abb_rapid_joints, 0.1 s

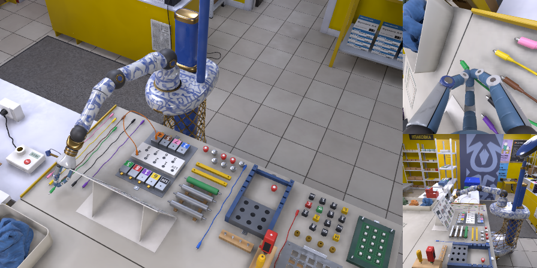R joints 20 78 36 43 120 -24 27, 870 -107 898, 71 -7 -70, -70 7 -71, 0, tips 0 -4 148, 6 4 149, -7 4 149. Torso joints 573. Base. Camera 1536 928 2382, -62 -29 -72, -46 88 4
MoveAbsJ [20.4,78.1,36.3,43.3,119.9,-23.5,27.4], vmax, fine, tool0;
g_MoveTo 0.0;
Set_thumb [0.0,-4.1,148.5];
Set_index [6.4,4.1,148.8];
Set_middle [-6.8,3.9,148.7];
Set_torso [573.4];
Set_base [0.0,0.0,0.0];

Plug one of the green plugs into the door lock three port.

MoveAbsJ [20.4,78.2,36.5,43.1,119.9,-23.6,27.1], vmax, fine, tool0;
g_MoveTo 9.5;
Set_thumb [0.0,11.5,139.8];
Set_index [-11.9,-7.1,136.9];
Set_middle [11.6,-7.2,136.7];
Set_base [0.1,-0.1,0.0];
